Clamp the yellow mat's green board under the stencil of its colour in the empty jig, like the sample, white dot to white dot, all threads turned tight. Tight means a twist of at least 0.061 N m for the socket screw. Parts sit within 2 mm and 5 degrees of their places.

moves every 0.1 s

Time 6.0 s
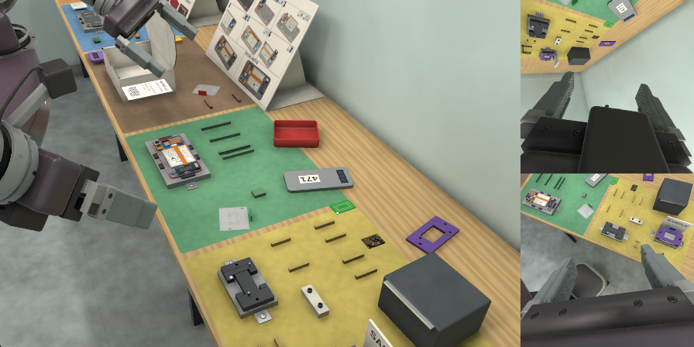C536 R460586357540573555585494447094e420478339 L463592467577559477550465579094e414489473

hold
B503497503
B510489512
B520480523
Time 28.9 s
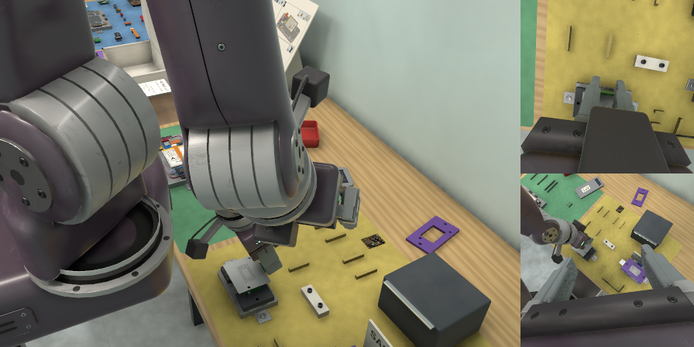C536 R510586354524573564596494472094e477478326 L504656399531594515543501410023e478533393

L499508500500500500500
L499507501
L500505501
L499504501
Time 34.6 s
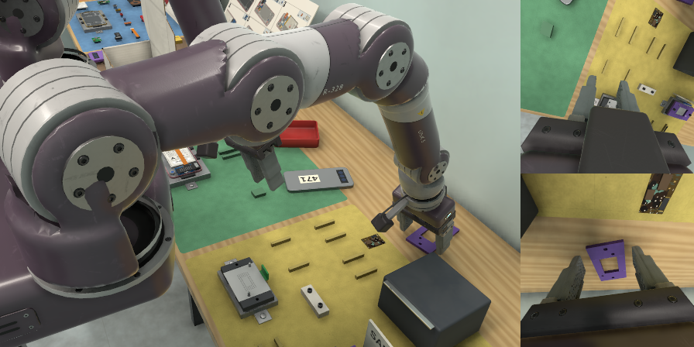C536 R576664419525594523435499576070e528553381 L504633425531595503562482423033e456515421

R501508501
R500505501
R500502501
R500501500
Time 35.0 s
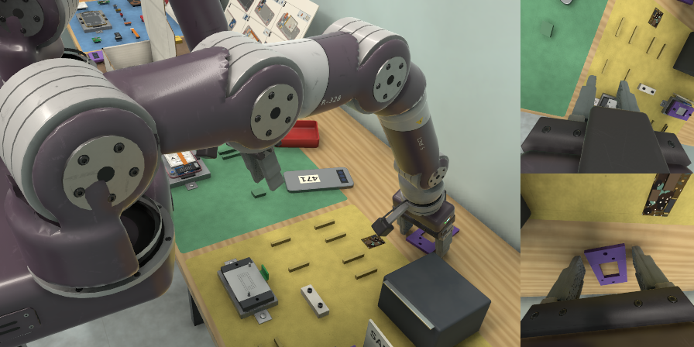C536 R577666420526594523435500576070e527557381 L504633425531595503562482423033e456515421

hold
hold
R500500499500500500460
R499500499500500500460
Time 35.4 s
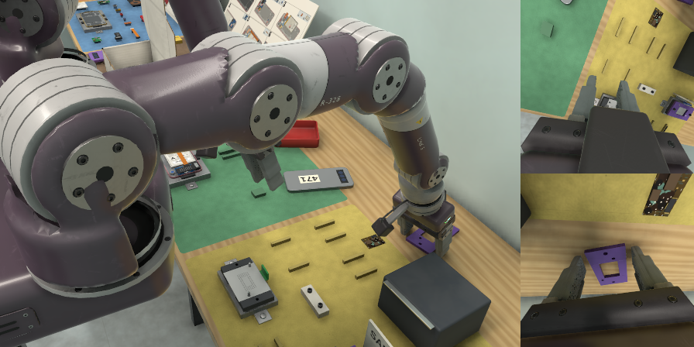C536 R577666420526594522435500576055e527557381 L504633425531595503562482423033e456515421

R499500499500500500460
R499500500500500500490
R499500500500500500490
R499500500500500500490
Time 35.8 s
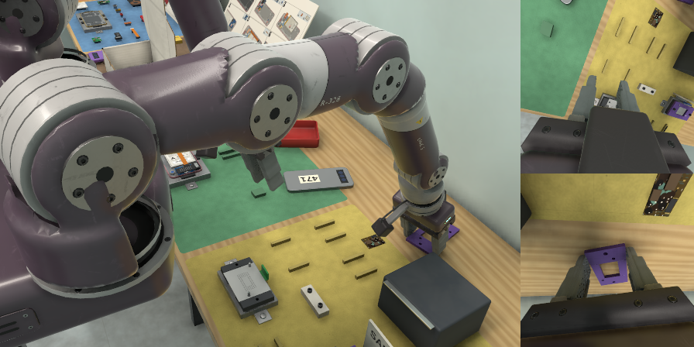C536 R577666420526594522435500576054e527557381 L504633425531595503562482423033e456515421

hold
hold
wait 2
R499496500 L502499507500498500500
R499492500 L505499517500495500500
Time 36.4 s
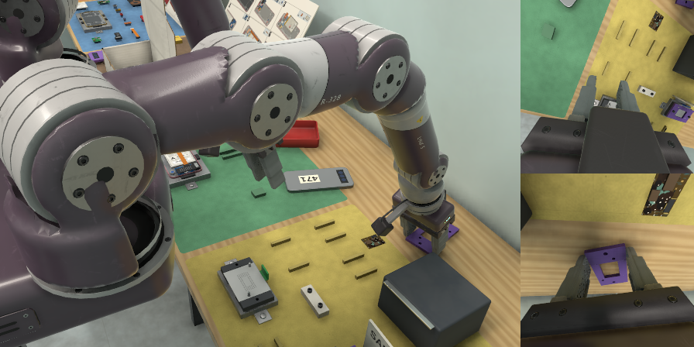C536 R577666420526594522435500576054e527557381 L505633427531595503563482425033e456515421

R499486500500499500500 L501499531500490500500
R496479499500497499500 L494499542501485500500
R488470497498492498500 L487500547501483500500
R479464495496486496500 L482500545501484500500
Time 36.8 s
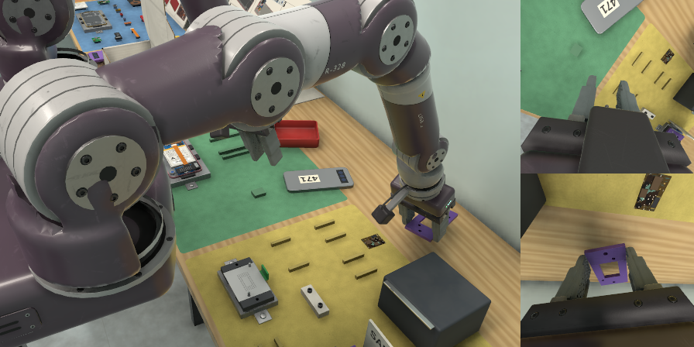C536 R574655419526594523428503570054e527546381 L502633445529595509578482440033e457515428

R470463494495481495500 L481500533501488500500
R466465493494477495500 L483500518501492500500
R465464491493476494500 L489500508
R465463490494476495500 L495500503501498500500
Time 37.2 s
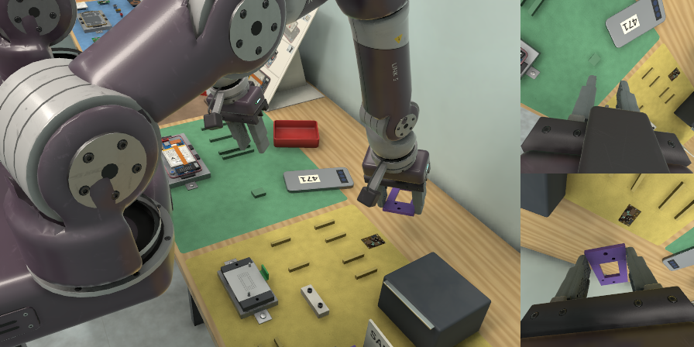C536 R559639417527593523410516541054e521526382 L497633452528595513584482448033e453515432

R471469492495481496500
R481478494497486498500
R490489497498492499500
R496496500
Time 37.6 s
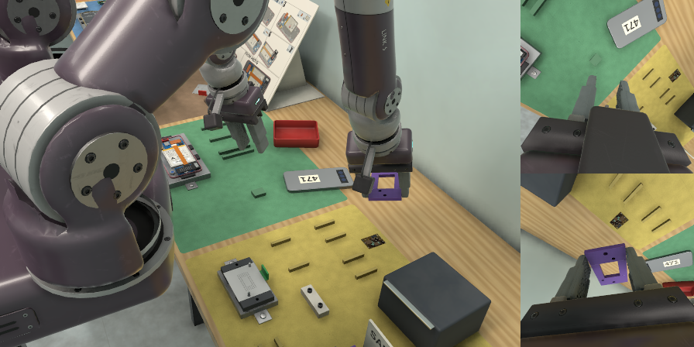C536 R552632415526593524405520524054e515514381 L497633452528595513584483449033e454515432

hold
L499499499
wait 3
R499499499
R498499499
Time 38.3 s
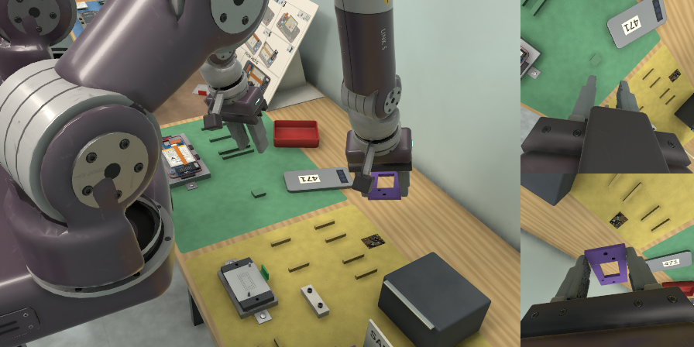C536 R552632415526593524405520524054e515514381 L497633452528595513584483449033e454515432

hold
hold
hold
B493498500
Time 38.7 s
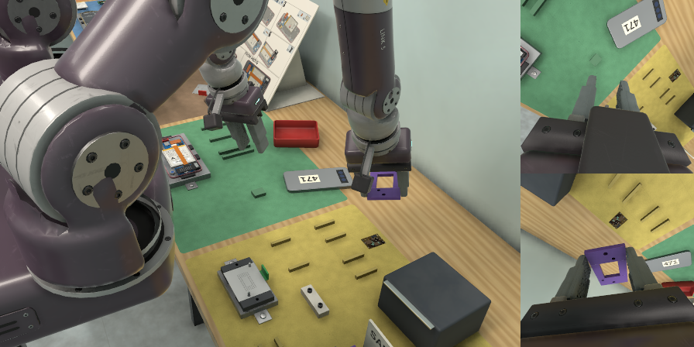C536 R552632415526594524405520524054e515514381 L497633452528595513584483449033e454515432

B479494500
B465489501
B454486501
R496496495501500499500 B450485501
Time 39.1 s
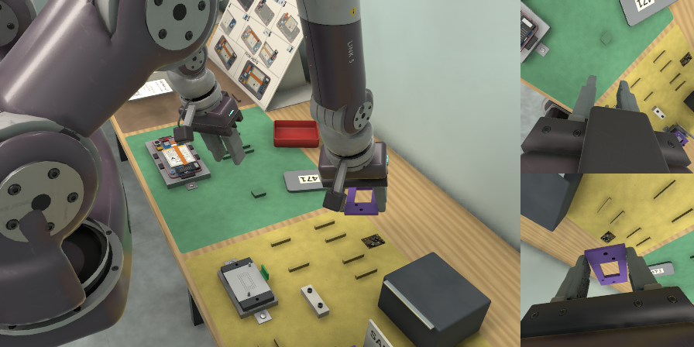C536 R538631403526593524405520523054e504513371 L483633441528595514584482449033e442514422

R499498499 B451485501
B456487501
B469491501
B484495500
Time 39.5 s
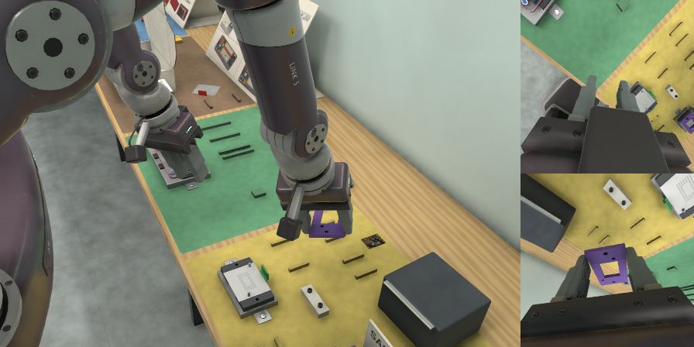C536 R524631391527593525405521523054e489514358 L469633428528595514584482449033e429515409

hold
hold
hold
hold
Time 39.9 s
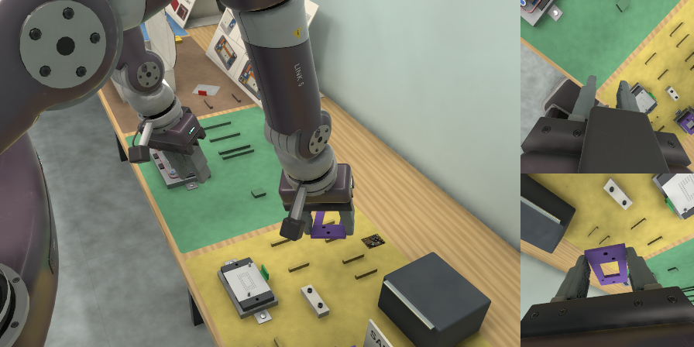C536 R526632392526594524405520523054e489514358 L471634430528595513584483449033e428515409

hold
hold
hold
hold
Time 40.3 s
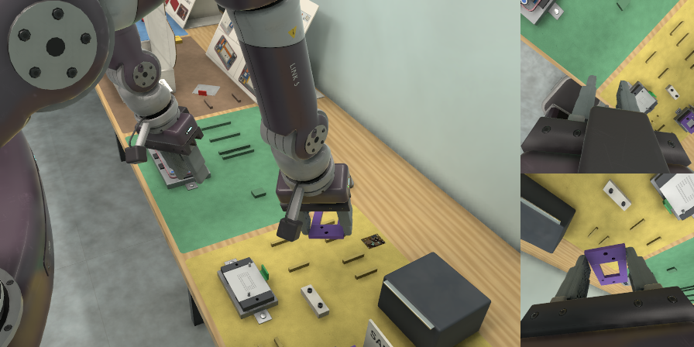C536 R525631392526593524405521523054e489514357 L470633429528595514584482449033e428515409

R491507498499494499500
R480515496497487497500
R469524494496480496500
R463530494496475498500
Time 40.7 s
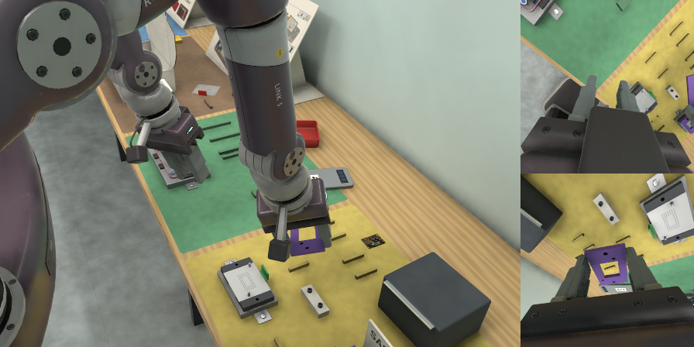C536 R515640390524594526403525499054e488518360 L470633429528595514584483449033e428515409

R467527495498478502500
R474521496501482506500
R478515497503485509500
R481511496503487511500
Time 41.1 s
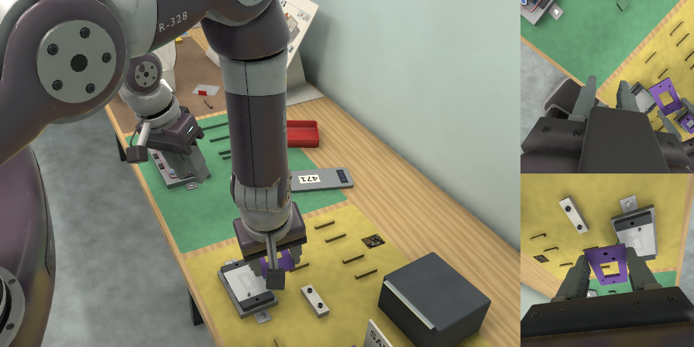C536 R504649389507595531405516473054e490525362 L470633429528595513584483449033e428515409

R481510496502488512500
R483510496501489512500
R487508496500492510500
R491506496500494507500
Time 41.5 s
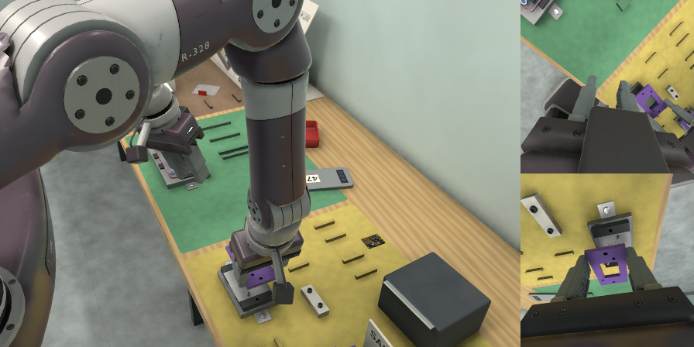C536 R498653388487594532409501460054e495530360 L470633429528595513584482449033e428515409

hold
R499500499
R499499499500500501500
hold
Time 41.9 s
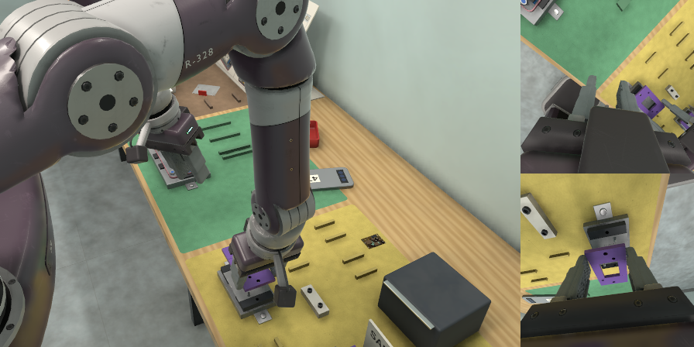C536 R497654388484593532409499458054e496531360 L470633429528595513584482449033e428515409

hold
R499502495
R498505491500499499500
R498508492
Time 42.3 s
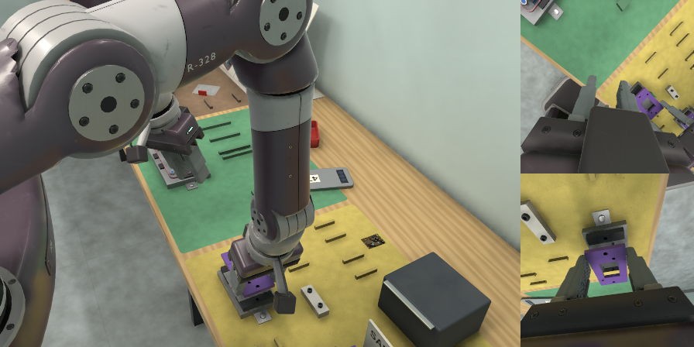C536 R497655386484593532410499457054e497532359 L470633429528595513584483449033e428515409

R499510495 L499499499
R499510498
R500507499
R500504499
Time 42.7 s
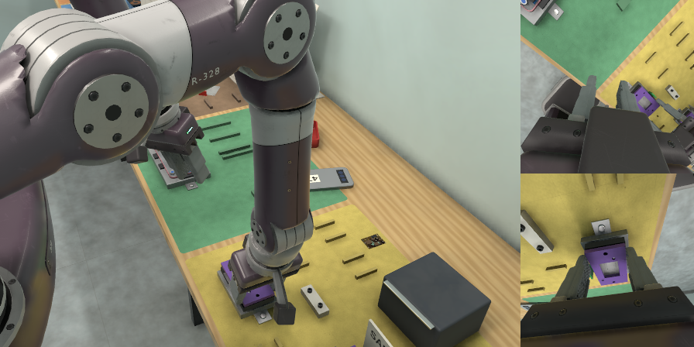C536 R497660385484593532410499457054e498536359 L470633429528595513584482449033e428515409

R500503499
hold
hold
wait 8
R499499499500500500510
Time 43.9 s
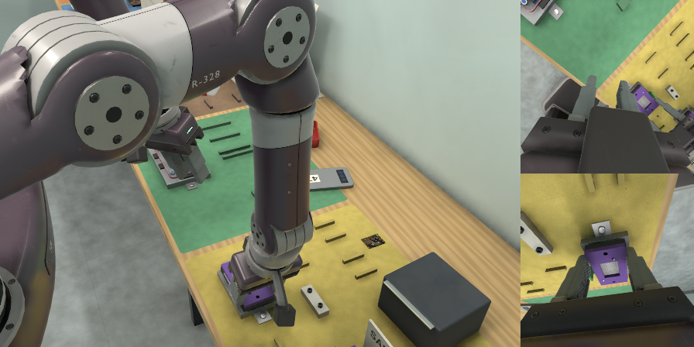C536 R497660385484593532410499457054e498537360 L470633429528595513584482449033e428515409

hold
hold
hold
R499494499
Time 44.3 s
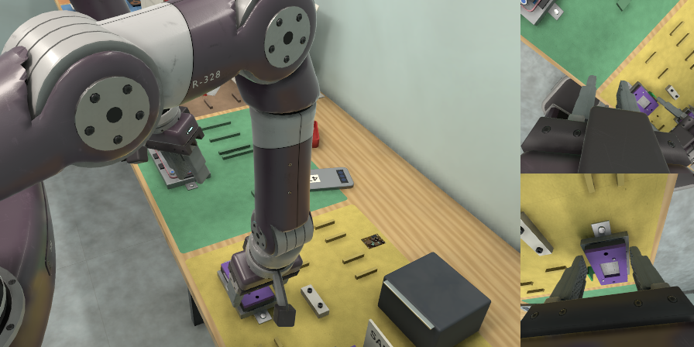C536 R497660385484593532410499457064e498537360 L470633429528595513584483449033e428515409

R499488499
R500481499
R501477500500499498500
R504481501501498494500
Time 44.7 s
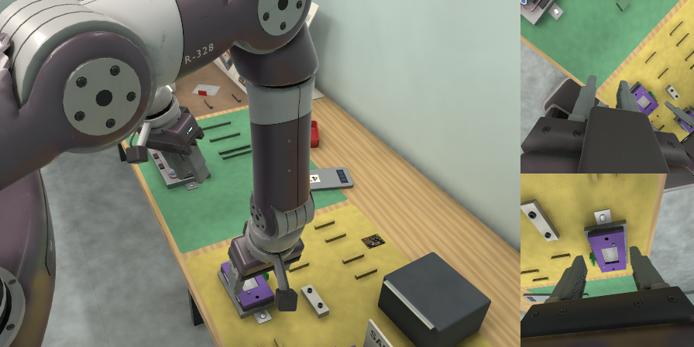C536 R498652385487594532410502456064e497530359 L470633429528595513584483449033e428515409

R507488502501496490500
R511495503500494486500
R513499503500493483500
R514500502498492482500
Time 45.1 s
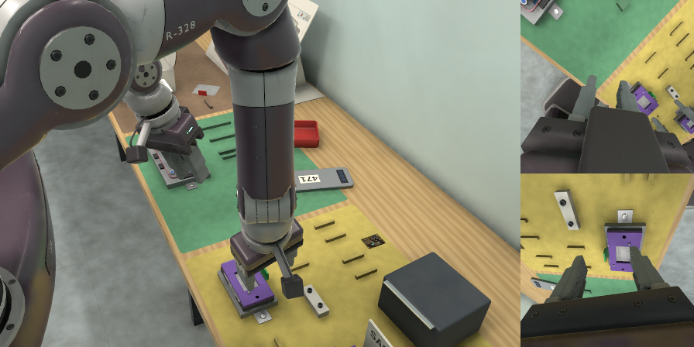C536 R503650386504595532417521448064e493526360 L470633429528595513584483449033e428515409

R516500502496491481500
R518500503494489483500
R520501503491485485500
R523502504488481491500
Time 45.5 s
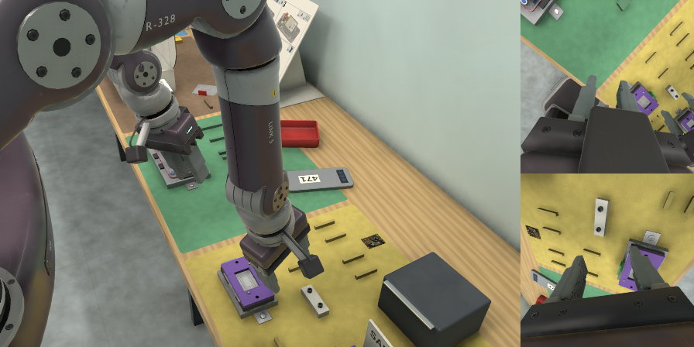C536 R511651388520595524437531429064e488528362 L470633429528595513584482449033e428515409

R524503505486478498500
R520502503487482502500
R511502499491490504500
R504501498494495505500
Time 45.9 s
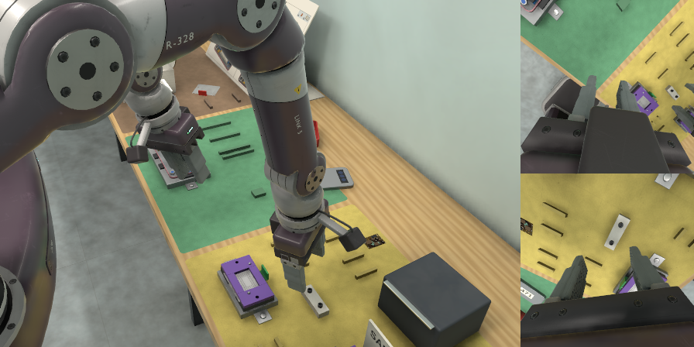C536 R518652389511599511453515413064e491531363 L470633429528595513584483449033e428515409

R502502498495495504500
R503502499494495504500
R503502499494495505500
R503505499495496504500
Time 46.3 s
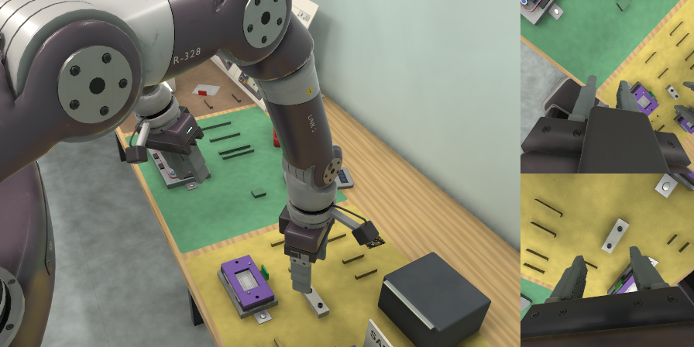C536 R519654389503600503460504409064e493535363 L470633429528595513584482449033e428515409

R503510499496497503500
R501509499
R499503499499499501500
R499499499500500500500
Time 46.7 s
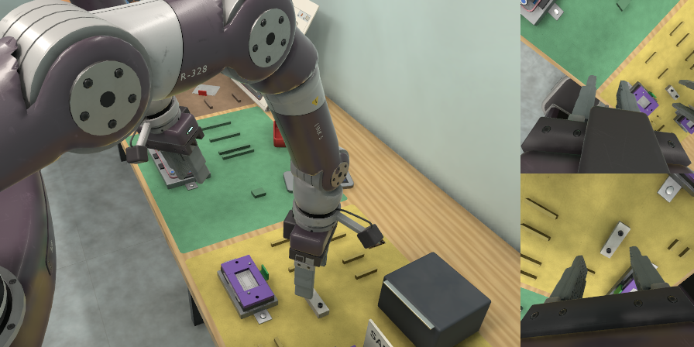C536 R520657389500600500462500407064e494539364 L470633429528595513584483449033e428515409

hold
R500499500500500500460
R500501499500500500460
R499504498500500500461
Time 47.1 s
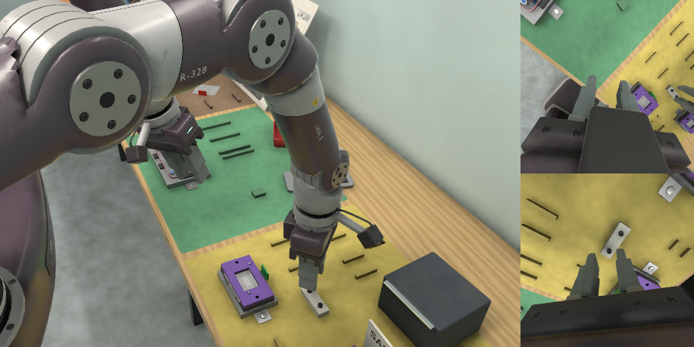C536 R520657389500600500462500408020e494540364 L470633429528595513584483449033e428515409

R498507498
R499510498
R499511498
R499510499501500499500
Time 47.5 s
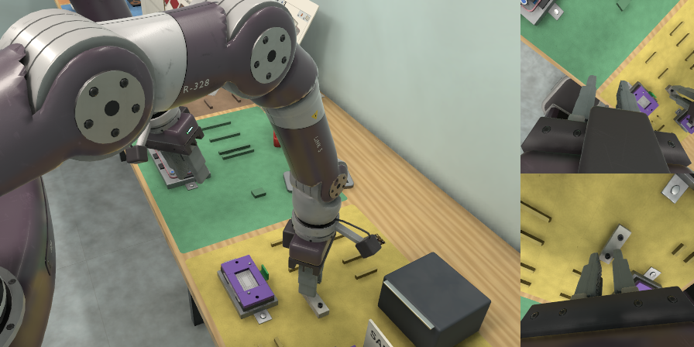C536 R519662388500600500462500408020e494543364 L470633429528595513584483449033e428515409

R499507499
R500504499
R500501499
hold
hold
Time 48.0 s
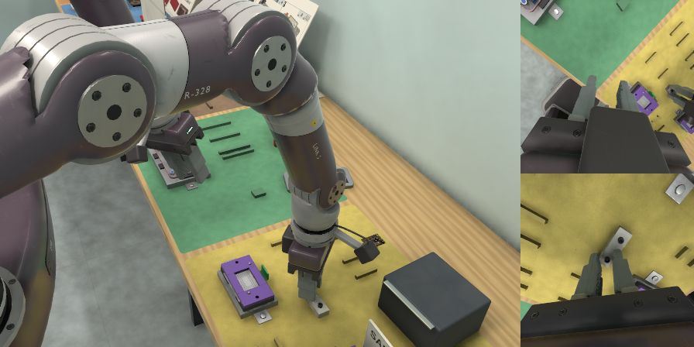C536 R520664388500600500462501408020e494545364 L470633429528595513584483449033e428515409

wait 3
R500499499
hold
hold
R499499499500500500480
hold
hold
